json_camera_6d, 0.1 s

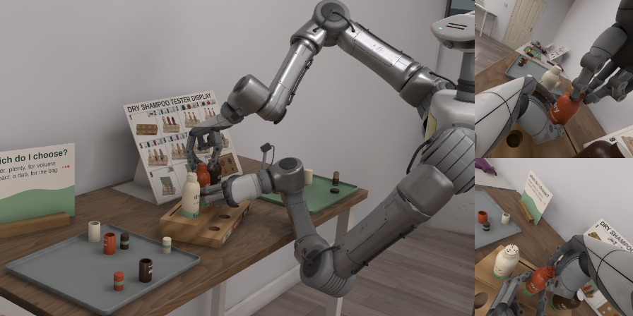R -91 17 1675, -8 96 28, -95 -16 27, 18, tips 15 31 134, 27 72 136, 6 60 130, -11 47 60. L -88 91 1685, -86 19 48, 44 -23 87, 36, tips 14 -24 134, 26 -77 136, 6 -77 136, -11 -46 60. Base. Camera 1497, 7 -96 -28
{"right": {"position": [-0.091, 0.017, 1.675], "rotation": [-0.301, 0.243, -0.922, -0.951, -0.155, 0.269], "gripper": 0.018, "thumb": [0.015, 0.031, 0.134], "index": [0.027, 0.072, 0.136], "middle": [0.006, 0.060, 0.130], "ring": [-0.011, 0.047, 0.060]}, "left": {"position": [-0.088, 0.091, 1.685], "rotation": [-0.272, -0.955, -0.116, 0.436, -0.229, 0.870], "gripper": 0.036, "thumb": [0.014, -0.024, 0.134], "index": [0.026, -0.077, 0.136], "middle": [0.006, -0.077, 0.136], "ring": [-0.011, -0.046, 0.060]}, "base": [0.000, 0.000, 0.000]}

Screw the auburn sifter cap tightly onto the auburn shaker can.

{"right": {"position": [-0.091, 0.017, 1.674], "rotation": [-0.234, 0.253, -0.939, -0.969, -0.137, 0.204], "gripper": 0.037, "thumb": [0.014, 0.023, 0.134], "index": [0.026, 0.077, 0.135], "middle": [0.007, 0.079, 0.134], "ring": [-0.011, 0.046, 0.066]}, "left": {"position": [-0.087, 0.091, 1.685], "rotation": [-0.268, -0.957, -0.111, 0.436, -0.223, 0.872], "gripper": 0.021, "thumb": [0.015, -0.054, 0.125], "index": [0.024, -0.058, 0.130], "middle": [0.006, -0.061, 0.130], "ring": [-0.011, -0.047, 0.061]}, "base": [0.000, 0.000, 0.000]}
